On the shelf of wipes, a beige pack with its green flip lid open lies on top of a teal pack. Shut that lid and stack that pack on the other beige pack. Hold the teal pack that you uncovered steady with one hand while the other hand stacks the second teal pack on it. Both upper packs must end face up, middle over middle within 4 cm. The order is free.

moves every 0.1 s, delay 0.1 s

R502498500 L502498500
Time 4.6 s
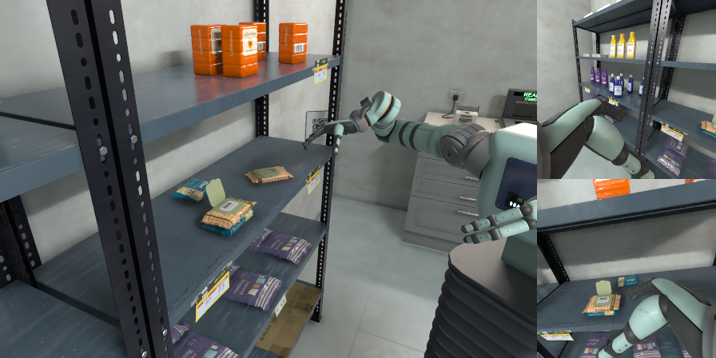C525 R540584483446562443429504571081t513490603i518589604m503590605e609591551 L585571362451563560582510556081t513510603i518411604m503411605e675573300

R497501499501499500500t500506501i500494501m500494500
R490506498503497500500t500511501i500489501m500488500
R481512497506494499500t500511501i500488501m500488500 L501499500
R472518495508491499500t500512500i500489500m500488500
R464521494511489499500t500504500i500498500m500499500
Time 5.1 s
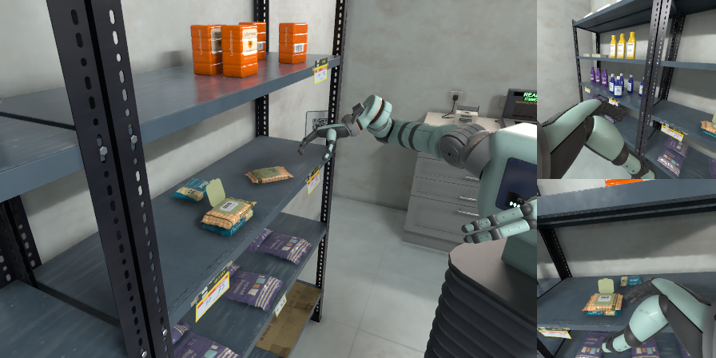C525 R534589482451566443425500566065t513500605i518577606m503578605e607592550 L585571363451563560582510556081t513510603i518411604m503411605e675572300

R460521493513488500500t501517500i500490500m500494500
R459517493515488501500t500503500i500497500
R458512494518488502500t500510500i500494500
R458506497521488503500t500497500i500501500e475476486 Le500501500
R460500502523490503500e474481484
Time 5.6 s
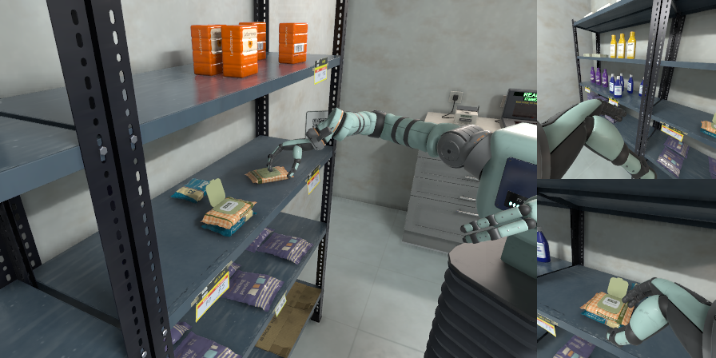C525 R511600478462581455412484545045t513512605i518569606m503571605e596585545 L585571363451564560582510556081t513510603i518411604m503411605e675572300

R464496506523493503500e475491483
R467494508521495502500
R474493507517496501500
R483494505513498501500
R491496504508499501500
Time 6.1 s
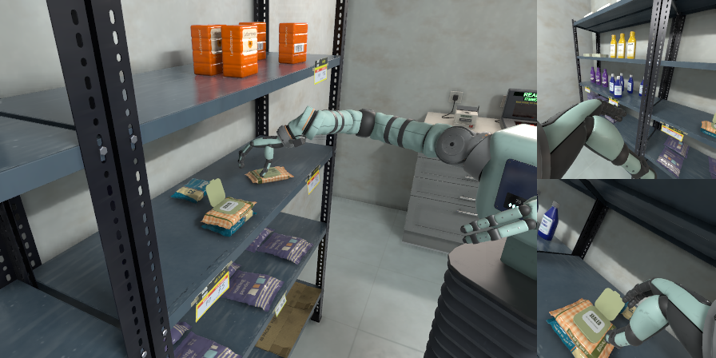C525 R494599481463591482409468526049t513509605i518570606m503571605e584581536 L585571362451564560582510556081t513510603i518411604m503411605e675573300

hold
hold
hold
hold
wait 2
R503497499
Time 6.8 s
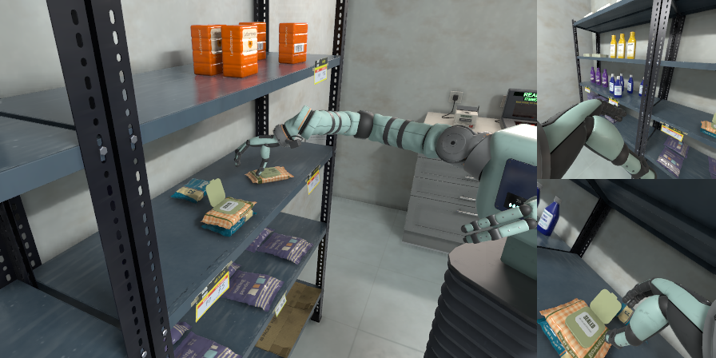C525 R491599483463592488409466523049t513509605i518570606m503571605e582582534 L585571363451563560582510556081t513510603i518411604m503411605e675573300

hold
hold
hold
hold
R501497500 L502500499
L502502499
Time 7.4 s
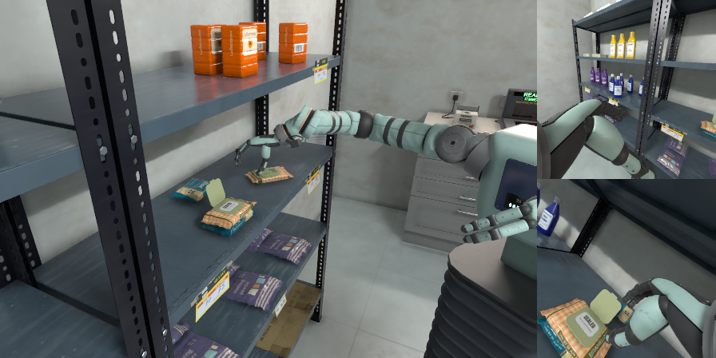C525 R491599482463592488409466523049t513509605i518570606m503571605e582582534 L585571363451564560582510556081t513510603i518411604m503411605e675573300

L501503500
R502498500e499504499 L501505500e500503499
R502498500e498506499 L502508500e501505499
Re498507499 L502510499e500509499
Re498506499 L501509499e499510499
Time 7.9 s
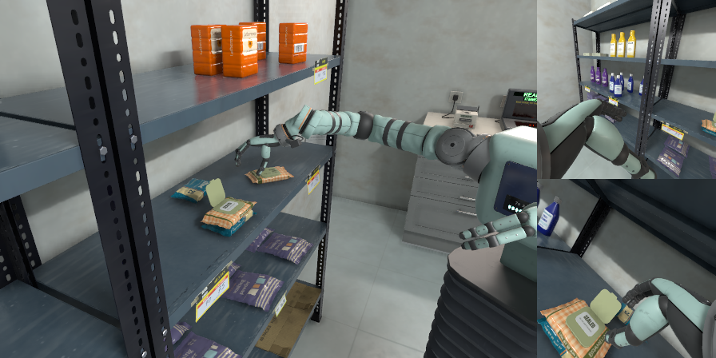C525 R491599483463592488409466523049t513509605i518570606m503571605e582583534 L585574363451564560582510556081t513510603i518411604m503411605e675575300

Re498506499 L501511500e498511499
R502497500e498507499 L502513500e498513498
Re497509498 L502514500e498515498
Re497510498 L501515500e498517497
R502496500e497509498 L501516499e497517498
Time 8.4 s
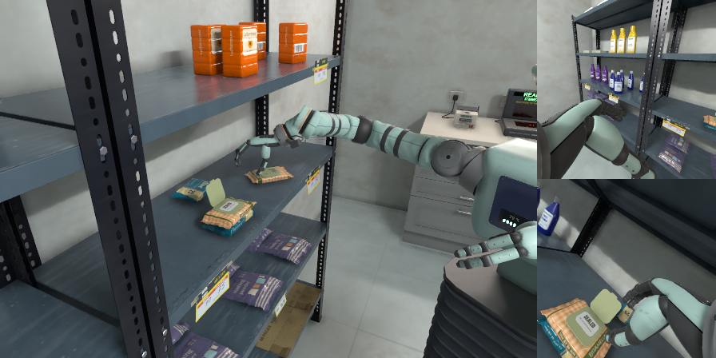C525 R491599482463592488409466523049t513509605i518570606m503571605e581587533 L585582362451564560582510556081t513510603i518411604m503411605e675582299

R502497500e497511497 L502519500e498518497
Re496511497 L502519500e497519497
Re496511497 L501519500e496519497
Re496511497 L501519500e497519496
Re496512496 L502521499e497520497
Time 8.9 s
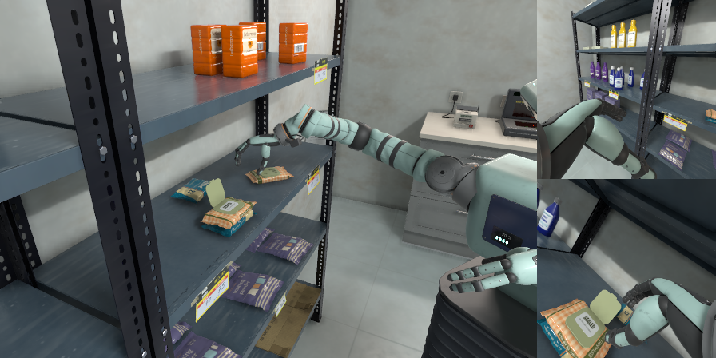C525 R491598482463592488409466523049t513509605i518570606m503571605e579592532 L584593362451564560582510556081t513510603i518411604m503411605e674591298

Re496512496 L502521499e497521496
R502497500e495514495 L501521500e495522496
Re494516495 L501521500e495522496
Re493516494 L502521500e496521496
Re493516494 L502520500e496520496
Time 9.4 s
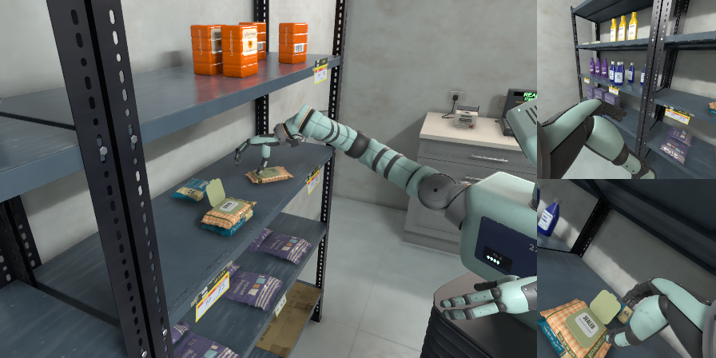C525 R491598482463592488409466523049t513509605i518570606m503571605e577599530 L584604362451563560582510556081t513510603i518411604m503411605e672603296

Re491518493 L501520500e495521496
Re490518493 L501519500e495520496
Re490517493 L502517500e495518497
Re490517492 L502515500e496517497
Re487521490 L502516500e494518496
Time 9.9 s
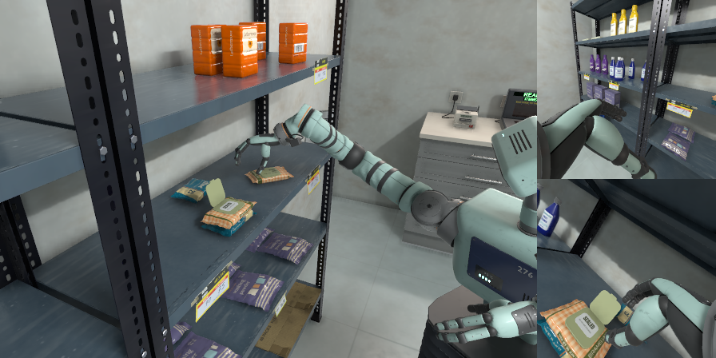C525 R491598482463592488409466523049t513509605i518570606m503571605e574607526 L584617362451564560582510556081t513510603i518411604m503411605e670613293

R502500500e482525488 L501516500e493519496
Re483523488 L501514500e494517497
Re483520487 L502512500e495516497
Re484519487 L503511500e495516497
R502499500e486515489 L502509501e495512498
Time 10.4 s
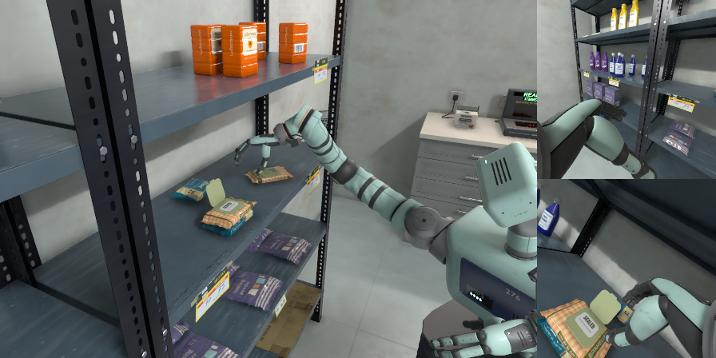C525 R491598483463592488409466523049t513509605i518570606m503571605e566619521 L584626362451564560582510556081t513510603i518411604m503411605e667622292

Re488512491 L502508501e496510498
R501499500e491508492 L502506500e498509498
Re492508493 L502506500e497509498
L501504500e495510499
L501501500e495507499
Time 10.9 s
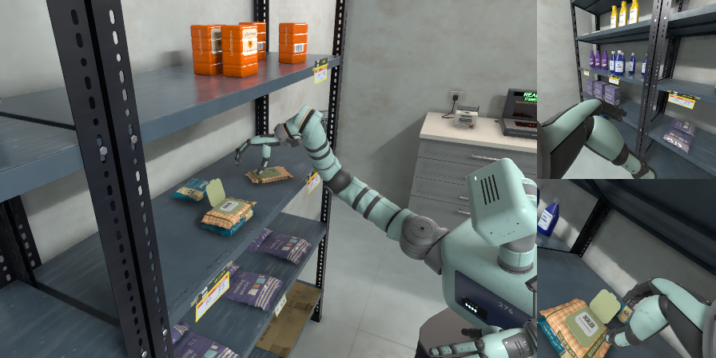C525 R492598483463592488409466523049t513509605i518570606m503571605e561624516 L585631362451564560582510556081t513510603i518411604m503411605e666627291

Le496506499
L502499501
hold
R501500499
hold
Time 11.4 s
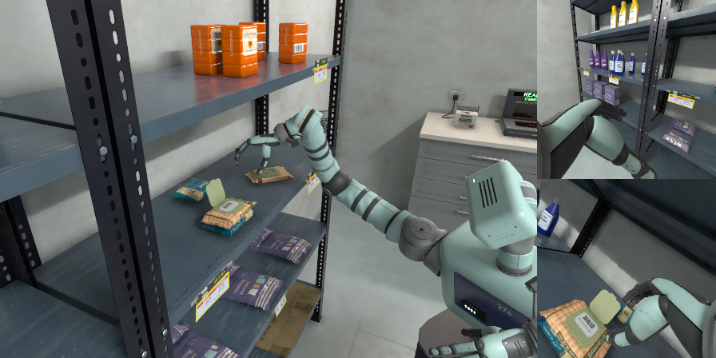C525 R492598483462592488409466523049t513509605i518570606m503571605e560625516 L585631363451563560582510556081t513510603i518411604m503411605e665629290

Rt500489500i500493500m500493500
Rt500482499i500486500m500489502
Rt501477496i500486500m500482495
Rt502478493i500490499m500482494
Rt501481492m501483493
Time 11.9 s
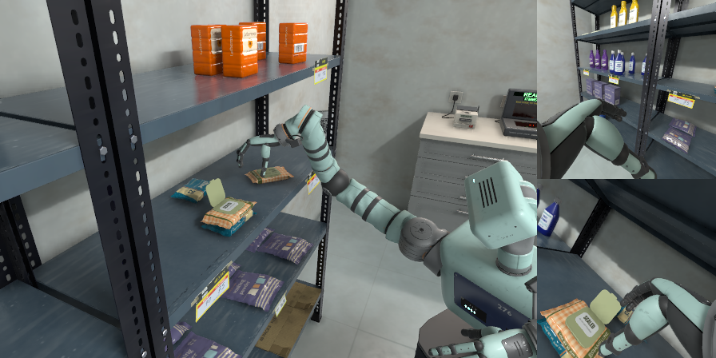C525 R491598482462592488409466523054t513493604i518559606m503560606e560625516 L585631363451563560582510556081t513510603i518411604m503411605e665629290

Rm501485491
Rm501486490
Rm500487488
Rm500488488
Rm500490487
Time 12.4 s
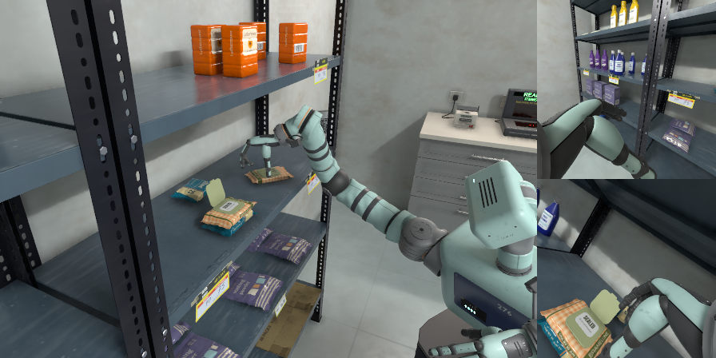C525 R491599482463592488409466523053t515479599i518554605m504535591e560625516 L585631363451563560582510556081t513510603i518411604m503411605e665629290

Rt500495497m500494489
Rm500497491
Rm500500493
R499499500500501500500m500501494
R491501501500503500500m500501494
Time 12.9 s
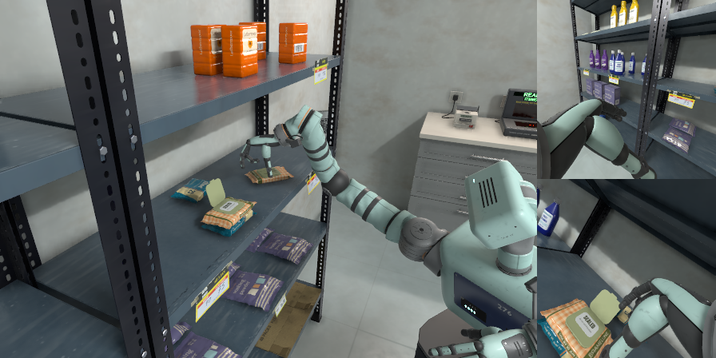C525 R491599482463592488409466523052t515475597i518554605m504525574e560625516 L585631363451563560582510556081t513510603i518411604m503411605e665629290

R482503501501506500500m500502495
R470506501502510500500m500502495
R461508502503513500500m500502495
R458510502503514500500
R461512502503514500500
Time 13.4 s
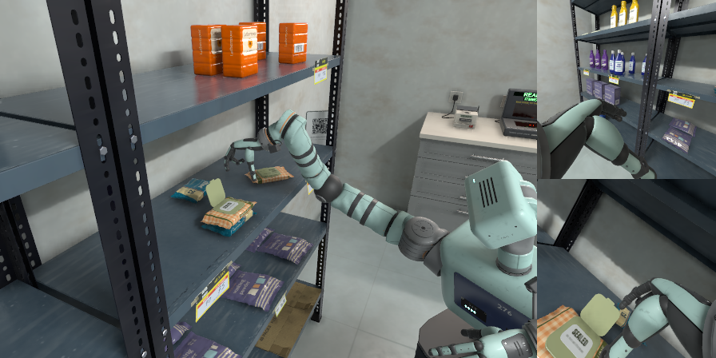C525 R478602484462592495412466535054t515475596i518554605m505528565e552627506 L585631363451564560582510556081t513510603i518411604m503411605e665629290

R474517502502510501500
R488521501501505502500
R501519499501502501500
R511514495502502501500
R519506490504504502500
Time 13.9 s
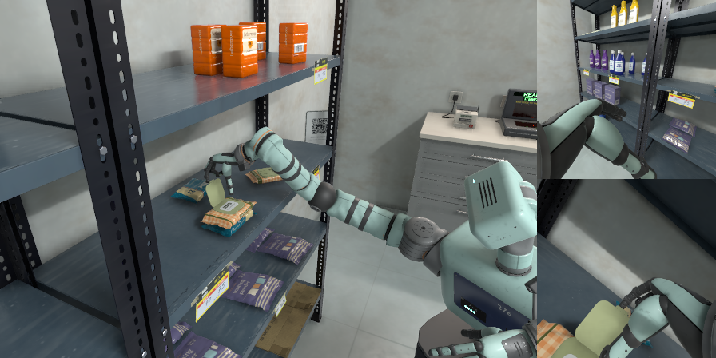C525 R466612484462592503419465546054t515475596i518554605m505529564e548631501 L585631363451563560582510556081t513510603i518411604m503411605e665629290

R523500487505506502500 L501499499
R525501485505507501500
R526505485505506501500
R524509487
R520511490501502500500
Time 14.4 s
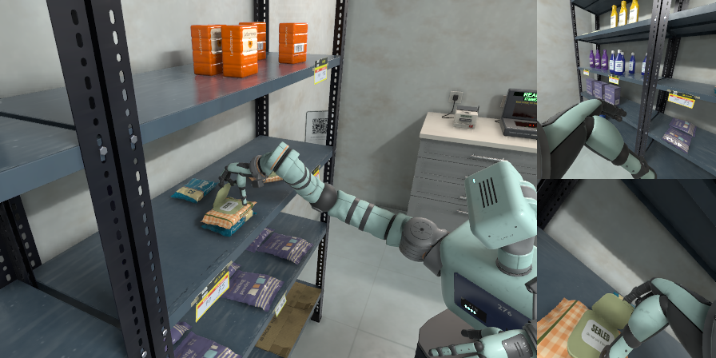C525 R477615478459590516425457551054t515475596i518554605m505529564e549633504 L585631362451563560582510556081t513510603i518411604m503411605e665629290

R516513493
R511514494
R507512497
R504511499
R502508500
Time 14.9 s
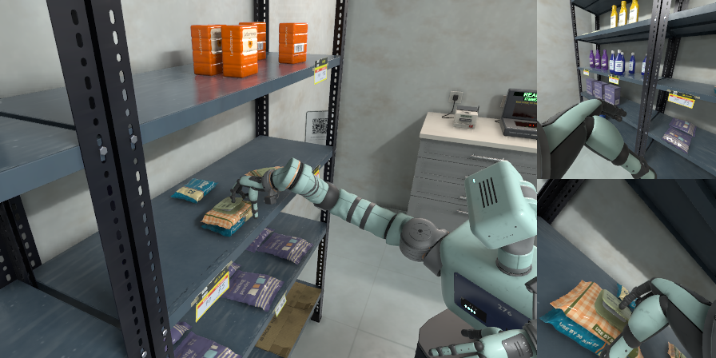C525 R484622474459590517426456552054t515475596i518554605m505529564e552634509 L585631362451563560582510556081t513510603i518411604m503411605e665629290

R502505500
R501507500
R499508501i499496500
Ri499492500
R497507502i499490499
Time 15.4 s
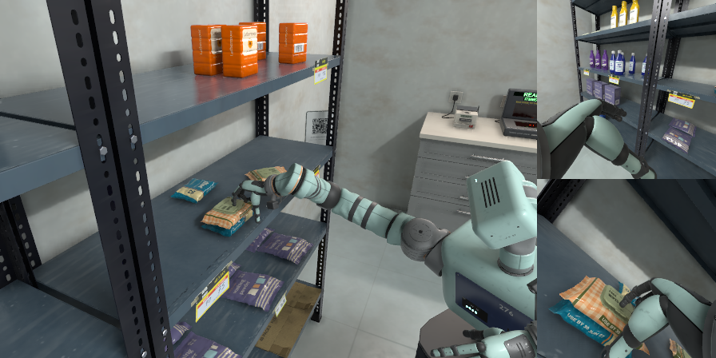C525 R486625473458589518427456552056t515475596i518559606m505529564e553634510 L585631362451563560582510556081t513510603i518411604m503411605e665629290

Ri499488498
hold
R497508502
R497511502
R497513502
hold
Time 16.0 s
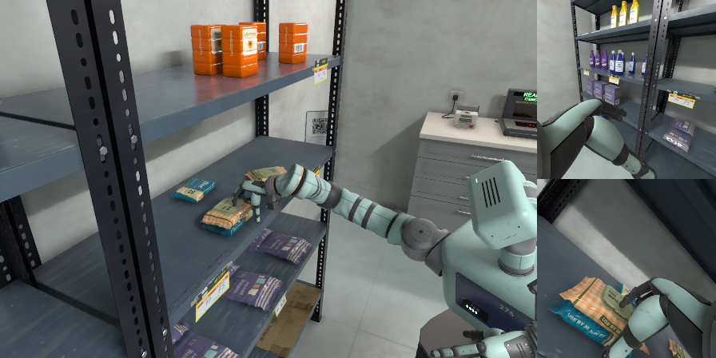C525 R486626473458589518427455552056t515475596i518558607m505529564e553635510 L585631362451563560582510556081t513510603i518411604m503411605e665629290

hold
R496509503
R496497502500500496500
R496485502501500495500
R494482500504501491500e487491479
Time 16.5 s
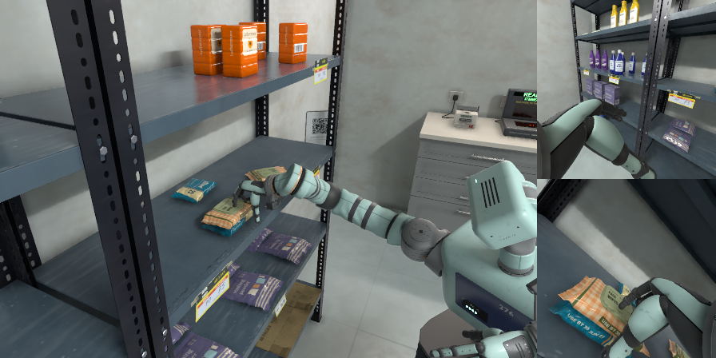C525 R485625473460590519426456551053t515475596i517551605m505529564e553635510 L585632362451563560582510556081t513510603i518411604m503411605e664629290

R493484498508501486500e486484473
R493489496511502483500e486483470
R492493496512502482500
R489497496513502482500e489484467 Le498503498
R489497496513501482500e493481467 Le498502499
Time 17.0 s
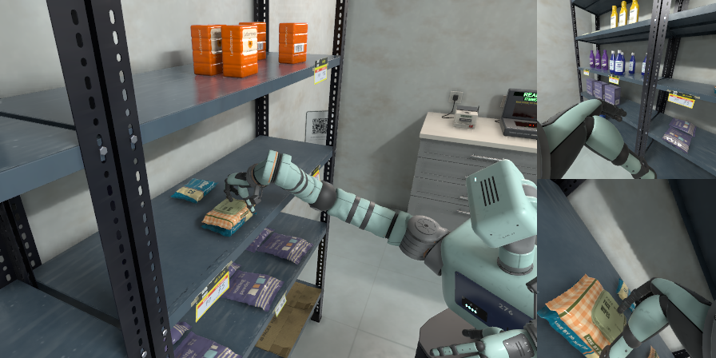C525 R480619473488593536417471547051t515475596i517547604m505529564e546627495 L585631362451563560582510556081t513510603i518411604m503411605e665629290

R490497497513501482500e494484463
R491497497512502483500e494488460
R492497497512502484500e495490457
R493498497511501486500e497492458
R496499497508500490500
